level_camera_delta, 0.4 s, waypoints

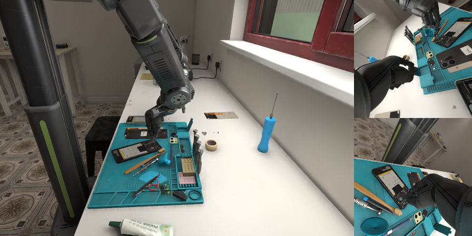R -68 350 576, 2 100 1, -70 0 72, 1, tips 14 32 104, 20 44 105, 4 47 105, -8 35 51, -18 34 46. L 26 338 781, -6 100 -1, -38 -1 92, 0, tips 28 -65 79, 24 -89 104, 5 -33 54, -8 -32 49, -18 -31 46. Base. Camera 1180, 1 45 89, 100 -2 0

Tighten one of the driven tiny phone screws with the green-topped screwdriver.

R500496500500464500499t500504499i499499499m500496498r500500500l500500499 L500500500500500500500t500500500i500497498m500500500r500500500l500500500 B500500500
